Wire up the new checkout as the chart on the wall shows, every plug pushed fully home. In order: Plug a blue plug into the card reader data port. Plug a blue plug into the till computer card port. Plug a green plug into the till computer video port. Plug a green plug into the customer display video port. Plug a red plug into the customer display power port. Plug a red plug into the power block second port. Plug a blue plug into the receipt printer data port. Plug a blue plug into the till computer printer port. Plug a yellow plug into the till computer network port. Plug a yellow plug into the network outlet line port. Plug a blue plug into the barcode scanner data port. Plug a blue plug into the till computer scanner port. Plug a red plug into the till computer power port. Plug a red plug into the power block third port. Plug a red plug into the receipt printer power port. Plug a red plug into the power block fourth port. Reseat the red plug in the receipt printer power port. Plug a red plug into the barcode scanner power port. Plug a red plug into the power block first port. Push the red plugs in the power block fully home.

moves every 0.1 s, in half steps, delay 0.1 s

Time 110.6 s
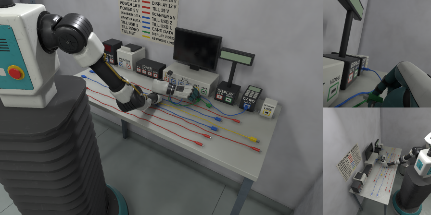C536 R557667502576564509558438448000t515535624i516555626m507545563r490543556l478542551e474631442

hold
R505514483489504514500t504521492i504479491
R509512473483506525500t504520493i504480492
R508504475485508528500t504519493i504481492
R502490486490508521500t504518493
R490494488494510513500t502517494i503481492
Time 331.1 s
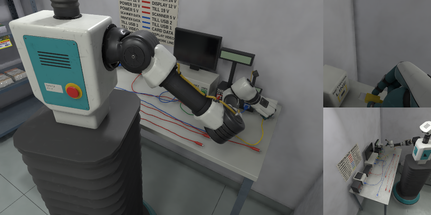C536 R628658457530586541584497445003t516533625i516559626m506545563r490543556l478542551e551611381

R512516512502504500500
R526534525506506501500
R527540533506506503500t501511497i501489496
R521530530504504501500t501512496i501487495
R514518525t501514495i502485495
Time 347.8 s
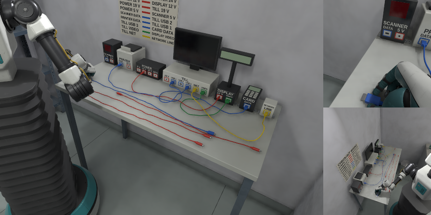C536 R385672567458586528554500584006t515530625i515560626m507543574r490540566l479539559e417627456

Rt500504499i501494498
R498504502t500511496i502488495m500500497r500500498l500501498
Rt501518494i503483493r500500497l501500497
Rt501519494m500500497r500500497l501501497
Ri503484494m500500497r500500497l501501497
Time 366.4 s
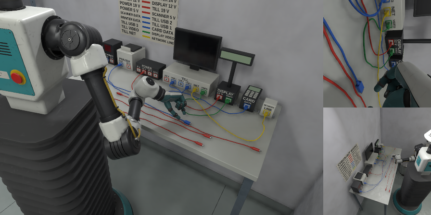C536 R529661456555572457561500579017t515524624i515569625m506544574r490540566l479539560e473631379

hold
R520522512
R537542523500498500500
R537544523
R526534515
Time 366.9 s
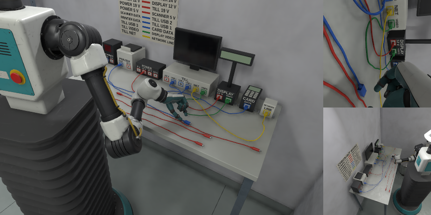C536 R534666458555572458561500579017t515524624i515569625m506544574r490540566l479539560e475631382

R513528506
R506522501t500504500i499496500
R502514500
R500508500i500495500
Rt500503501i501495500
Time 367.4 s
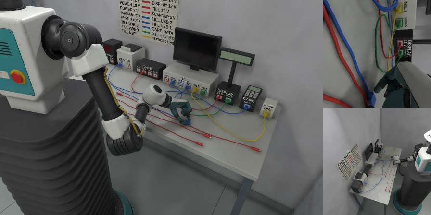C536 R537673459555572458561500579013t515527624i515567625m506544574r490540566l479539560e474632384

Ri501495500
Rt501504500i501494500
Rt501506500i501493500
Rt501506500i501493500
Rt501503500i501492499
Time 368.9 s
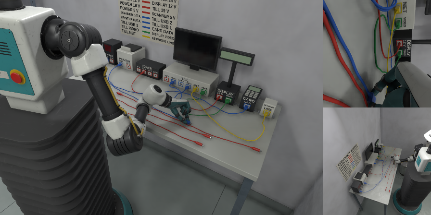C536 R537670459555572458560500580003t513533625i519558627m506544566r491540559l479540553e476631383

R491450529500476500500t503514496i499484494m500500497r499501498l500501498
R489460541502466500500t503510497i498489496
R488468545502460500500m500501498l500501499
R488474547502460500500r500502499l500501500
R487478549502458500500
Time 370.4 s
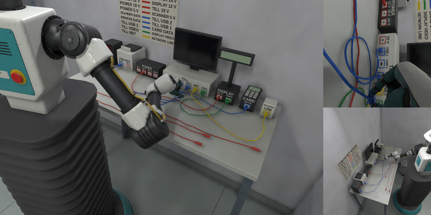C536 R530658496562573527465495593002t508534624i521557626m506545563r490543556l478542551e495618383

R489498551502458500500
R491496551502458500500
R493494552502458502500
R491494551502460502500
R491492549502460502500t510519494
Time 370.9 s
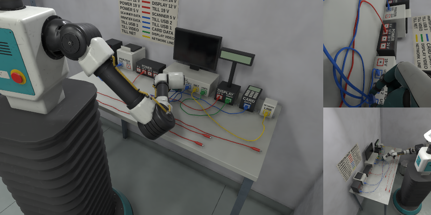C536 R528658510548573548434494575002t509534624i521557627m506545563r490543556l478542551e501617393

R489490551502458500500
R491490551502458500500
R489490553502458502500
R491490541502466502500
R492492523
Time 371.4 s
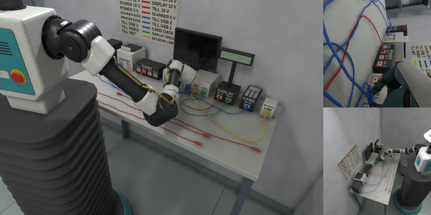C536 R526656522530572562414492550003t512533624i521557627m506545563r490543556l478542551e503617406

R495496503500494500500t508517495i497482493
Rt508512497i496487495m500500499r500501499
Rt507510498i498488496
Rt503511497i502489497m500500501l501500501
Rt499512497m500500501r500500501
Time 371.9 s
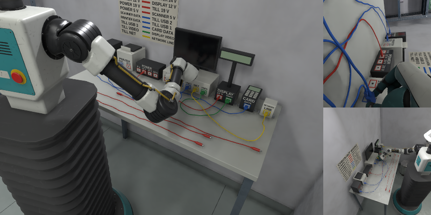C536 R525656523526572564411492546005t518531625i516558627m506545562r490543556l478542550e503617411

Rt498512496i502489496
hold
hold
Rt499511497i502488496
hold
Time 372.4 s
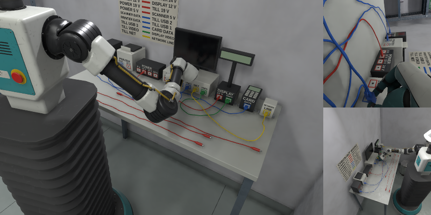C536 R525656523526572564412492546005t515532625i516559626m506545563r490543557l478542551e503617411

hold
hold
hold
hold
R507518517500510502500t500511497
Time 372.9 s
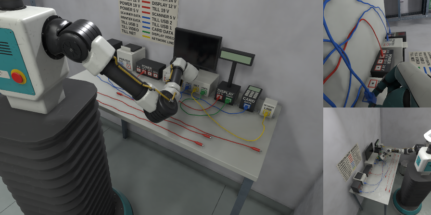C536 R525656523526572564412492546005t513532625i516559626m506545563r490543557l478542551e503617411

R514538535498518502500
R515544541496520501500t500512497i502487496
R516534537496516499500t501513496i502485495
R513522529498510500500t502515496i502484494
R510512522t503517495i502482493r500500499
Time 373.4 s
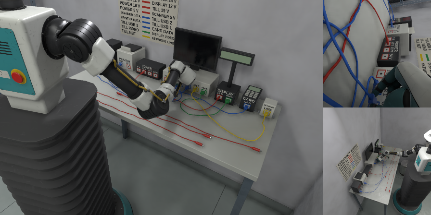C536 R530665531533574558418492557004t510532624i516558626m506545563r490543557l478542551e496623421

Rt503515496i502484495m500500499l500500499
Rt503511497i502489496
R498496498
R498496500m500500501l500500501
hold
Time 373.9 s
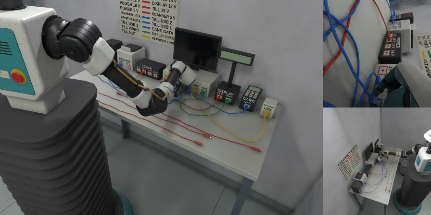C536 R531666533534574558419492558005t510531624i516558626m506545563r490543556l478542551e495623425

Rt503510498i502490497r499499501
Rt503509498i501491497m500499501r500499502l501499501
Rt503508498i501492498m500499502r500499502l501499502
Rm500499503r500499502
Ri501492498r500499502
Rm500500502l500500501
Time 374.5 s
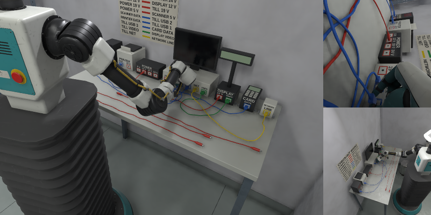C536 R531666533534574558419492558005t511531625i516558626m507544566r490542559l478541553e495623425

Rr500500501
Rm500500501
hold
hold
R496494497
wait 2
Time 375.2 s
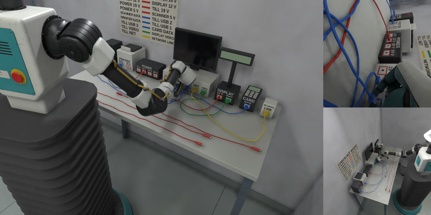C536 R531666533534574558419492558005t511531624i516559627m507544568r490541560l478541554e495623425

hold
R498498500507506505500t502509498i501490497
R498498500512512510500t502510498m500500499
R498498498i502489497r500500499
R498494498504504503500m500500498l501500499
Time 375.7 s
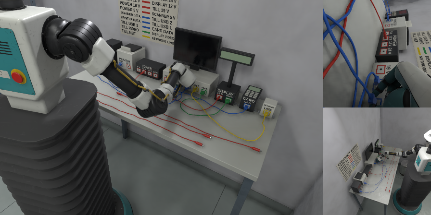C536 R531666533533573560422485561005t511531625i516558626m507544567r490541560l478541554e495623423

Rr500501499
hold
hold
R500498502502502500500t501512497i501489496r500500499l500500499
R499498504m500501499
R499496504502502500500r500500498
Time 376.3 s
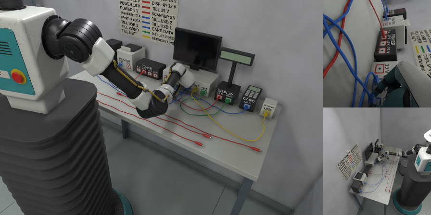C536 R531666533534572560423484562004t511531625i516558627m507544566r490542559l479541553e495623423

R501494504m500501499l500501499
R501496504
R501496506
Rt503513497i502488496m500500499r499501500
Rt502515496i502486495r499501499
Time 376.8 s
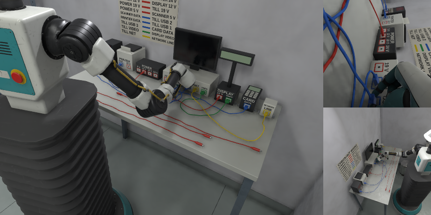C536 R532666534534572561424483562005t510531625i516558626m507545565r490542557l478542552e495623424

Rt502517495i502485494m500500499
Rt503518495i503483494m500500499
Rt503520494i503482493
R500496502502498498500t504529489i505473488
R499498504503494492500t506536484i506466482
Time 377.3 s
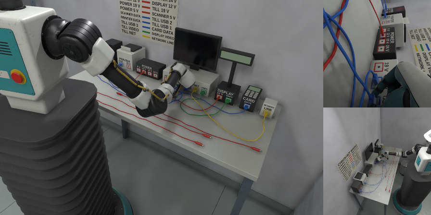C536 R532666534534572561424483562004t510531625i516557626m507545563r490543556l478542551e495623424

R503498505503492492500t507537483i507466481
R503496509503492494500
R504492511502494498500t507536484
R504492511
R506496511
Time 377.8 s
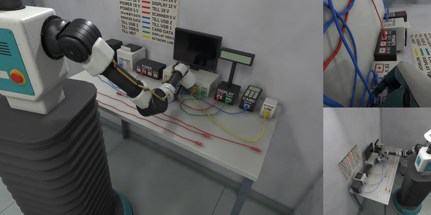C536 R532666535533570564420485558003t510532624i517556626m507545563r490543556l478542551e496622425

R506504511
R506506511
R506504513
R508498514
R506490513
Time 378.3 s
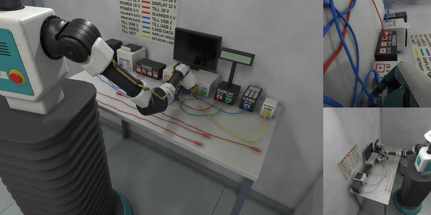C536 R533667535533570564420485558003t509532624i517556626m507545563r490543556l478542551e496622426

R506488513
R506490513
R506494513
R506502513
R506506513
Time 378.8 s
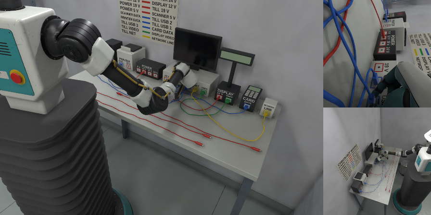C536 R533666535532570564420484558004t510532625i517556626m507545563r490543556l478542551e496622427

R507504516
R507500516500500498500
R507494517t509536484l500500499
R507492517
R507494517
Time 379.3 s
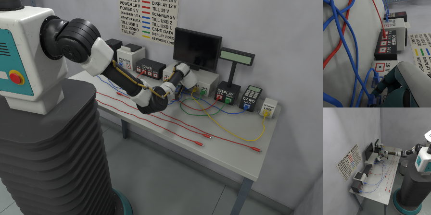C536 R533666535532570564420485557004t510531625i517556626m507545563r490543556l478542551e496622428

hold
hold
hold
R501496506t503520494i502482493
R498496502t500499500i500499500
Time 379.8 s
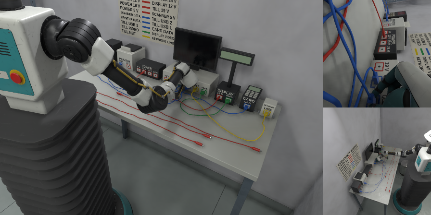C536 R533666536532570564420485557004t512531625i517556626m507545563r490543556l478542551e496622428

R498496502t500498500i501502500
R498496500t500496500i501503500
R495498495497498495500t501494499i499509499m500500502r500499502l500499501
R490498488494496491500t503496499i499509499m500499506r501497503l501498505
R486498485490494490500t503501500i499505500m500499504r500498506l501499504
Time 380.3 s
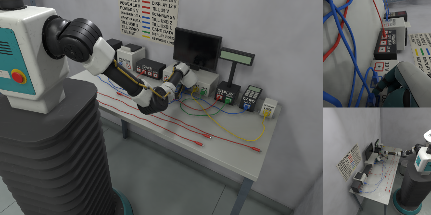C536 R533666536533570563419487557014t512525625i516563626m507545564r490542557l478541551e495623426

R487498483490496490500t502503500i499501500m500498505r500499504l501498504
R487500483490496490500t501503500m500499504l501499504
R489500484492496490500m500499504r500500502l500499504
R492498490495496493500r500500502
Rm499500502r500500502
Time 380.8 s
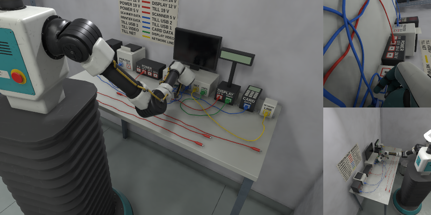C536 R531667532537572559416498555012t515528624i515566625m507543571r490540562l479539558e494624424

Rr500500502
Rt500505500i500495500m500501502r500500502
hold
Rt500505500i500495500r500500501
Rt500504500i500495500
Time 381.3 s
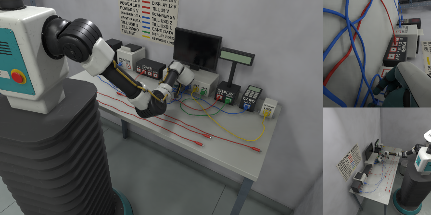C536 R530667532537572559416500554005t515532624i515561626m507543574r490540566l478539559e494624424

Rt500504500i500495500
Rt500504500i501494500
Rt500505500i501494500
Rt500499500i501494500
Rt501505498i501495498
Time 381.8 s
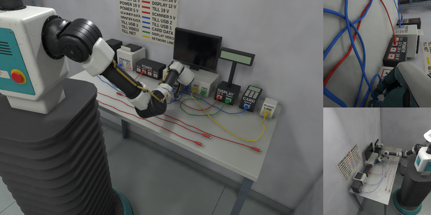C536 R530667532537572559416500554000t515537625i516555626m507543574r490540566l478539559e494624424

Rt501511497i502489496m500500497r500500498l501501498
Rt501517495i502487494r500500497l501501497
Rt501519495i502486495m500500497r500500497
Rt501519494i502486494m500500497r500500497l501500498
R498494500t501520494m500500497r500500497l501501498
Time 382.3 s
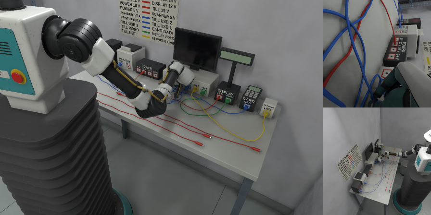C536 R530667531537572559416500554000t515537625i516552626m507544570r490540562l479540556e494624424

Ri503484494m500500497l500500498
R500494502m500500497r500500497l500500498
R501496504i503481493m500500497l500500498
R503496509t501519493m500500497r500501497l500501498
R502496511t501521492i501480491m500500497l500501498
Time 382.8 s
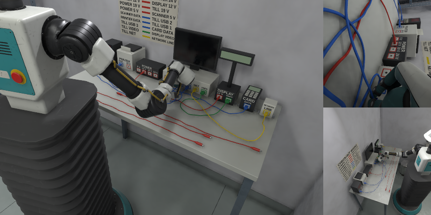C536 R531667532537572559416500554000t517538625i520552626m507544565r490540558l479540553e494624424

R504498511m500501498
R506500511r500501499l500501499
R508496514500500498500m500501499
R509492516
R510494514r499501499
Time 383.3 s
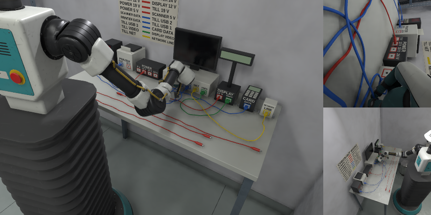C536 R531667532537573558416500554000t517538625i517552626m507545563r490542557l478542551e494624426

R508496514
hold
R506492509
hold
hold
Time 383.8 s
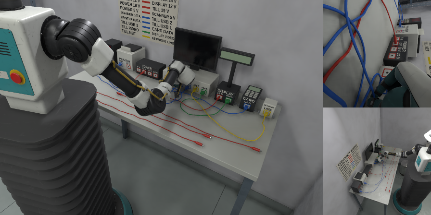C536 R531668532537573558415500553000t518539625i517551626m507545563r490542556l478542551e494624426

R501494504
R496496499r500501500
R494496497t499512495i502489495m500499503r500500502l500499501
Rt498498498i500504499m500499506r500498506l501499502
Rt498489500i499514500m500498508l501498507
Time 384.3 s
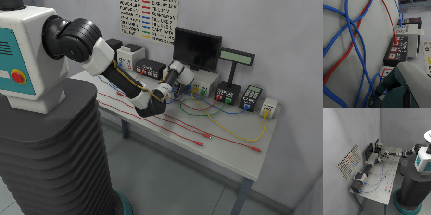C536 R530668532537572559416500554000t517539625i517551625m507544565r490542557l478541552e494624425

Rt498487500i498516500m500499507r500499507l501499504
Rt497488500m500500505
Rt499495500r500500502l500500502
Rt500499500i500501500r500500501
Rt500501500r500500501
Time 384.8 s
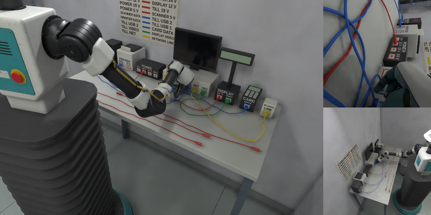C536 R530667532537572559416500554015t515525624i515567625m507543574r490540565l478540558e494624425

Rl500500501
R498492498t500501500
R495476493
R492458486500502500500i500501500l501499501
R491452470500510502500t500504499i500496499r500500499l501500500
R492458456497518504500t500499500i500501500r501500500l501500501
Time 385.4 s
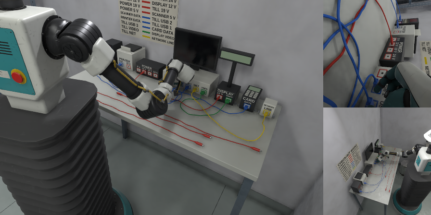C536 R530661529539572557417500556012t515527624i515567625m507543574r490540566l479539559e496623419

R492474466499514504500t500504499i500497499r500500499l500500499
R494488487t501509498i501492498m500500497r500500497l500500498
Rt502514497i502487497
Rt501511497m500500497r500500497l501501497
Rt499491502i499508502m499500502r500500502l500500502
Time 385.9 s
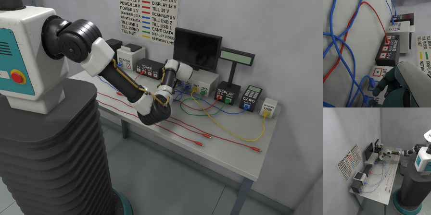C536 R529658525541573555421498561000t516539622i517556622m507543571r490540563l479539557e497623413

Ri498512503r500500502l500500502
Ri498510503m500500502
Rt500492502i499509502l501499501
Rt500483503i499516502
Rt500475502i499529501m500500501r500500501
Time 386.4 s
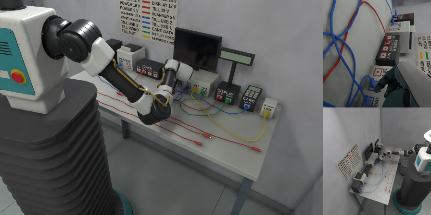C536 R529658525541573555421498561022t515522626i515574627m506543573r490540565l479539559e497623413

Rt500467498i500529498
Ri501521496r500500501
Rt500486497l500501500
hold
hold
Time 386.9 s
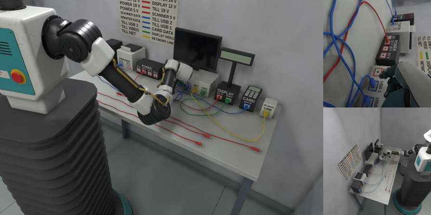C536 R529658525541573555421498561071t515488623i515605624m506543574r490540566l479539559e497623413

hold
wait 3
R502492476497516504500t500508501i500496501
R506488452495532505500t500516501i500488502
R507486440497538508500t500515498i500488501
R508488443497538508500t500512493i500494499
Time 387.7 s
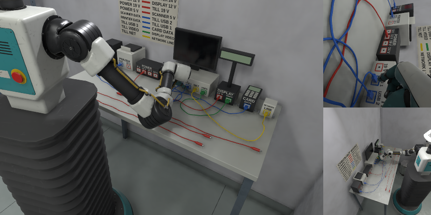C536 R531657517547576545433497574050t515503624i515592627m506543574r490540566l479539559e499621404

R508492443496538509500t501512485i500497497
R508494445496538509500t501510485i500493488
R508496445497540508500t501511490i501489482
R508496445497540508500t501510496i501490485
R510496443497540508500i501490493
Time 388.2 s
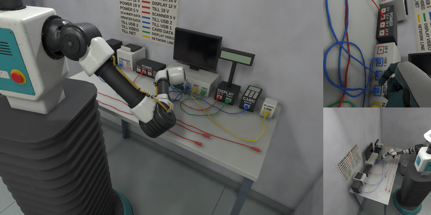C536 R533657503553580528458496591027t517519607i516579611m506543574r490540566l479539559e500617393

R510498443496538509500t500505500i501490499
R510500443496540509500t500500499i501495500
R510502445496538509500t500499500i501495500
R511506447497538508500t500499500i500497500
R511510447495538507500t500503500
